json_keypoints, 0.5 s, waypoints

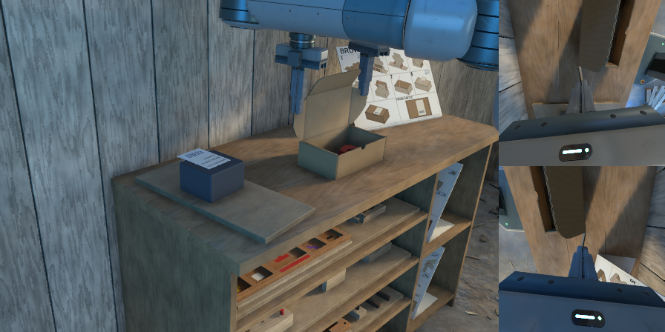R 689 -164 179, 1 0 -100, 100 -8 1, 2. L 644 129 181, 1 1 -100, -92 -38 -1, 2. Base. Camera -346 960 583, 75 -52 -41, -56 -83 3
{"right": {"points": [688.1, -163.8, 299.1, 677.9, -163.3, 179.1, 699.6, -165.2, 179.2]}, "left": {"points": [643.4, 128.5, 300.5, 634.1, 125.0, 180.5, 654.2, 133.3, 180.6]}, "base": [0.0, 0.0, 0.000]}

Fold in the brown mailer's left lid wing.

{"right": {"points": [662.0, -152.6, 298.9, 654.4, -145.9, 178.9, 669.7, -159.4, 178.9]}, "left": {"points": [622.3, 108.8, 299.4, 617.1, 100.4, 179.4, 627.6, 117.9, 179.5]}, "base": [0.0, 0.1, 0.000]}
